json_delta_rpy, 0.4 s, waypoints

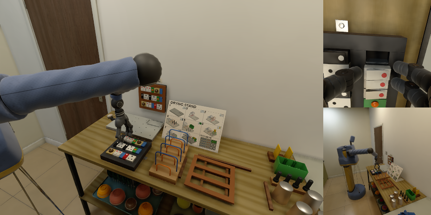R 679 -171 60, 6 -10 -99, 95 31 3, 50, tips 0 -37 176, 15 36 177, -15 35 178. Base. Camera 168 -915 738, 69 57 -45, 65 -76 2

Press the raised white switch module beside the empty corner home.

{"arm": {"position": {"x": 38.2, "y": 13.2, "z": 31.2}, "rotation": {"roll": 6.6, "pitch": -0.6, "yaw": -0.1}, "thumb": {"thumb_x": 0.0, "thumb_y": -1.3, "thumb_z": 1.0}, "index": {"index_x": 0.0, "index_y": -0.5, "index_z": 0.5}, "middle": {"middle_x": 0.0, "middle_y": 0.4, "middle_z": -0.1}}}
